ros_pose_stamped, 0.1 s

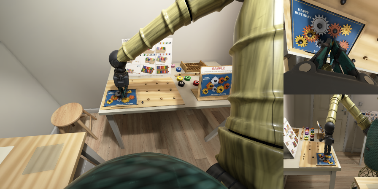R 603 12 856, 0 0 -100, -10 -100 0, 8. Camera 130 -16 1301, 70 -13 -70, -19 -98 0
pose: {position: {x: 0.6030, y: 0.0122, z: 0.8560}, orientation: {x: 0.999, y: -0.050, z: 0.000, w: 0.001}}
gripper: {position: 0.0078}

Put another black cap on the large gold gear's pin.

pose: {position: {x: 0.5918, y: 0.0110, z: 0.8498}, orientation: {x: 0.999, y: -0.050, z: -0.002, w: 0.001}}
gripper: {position: 0.0000}
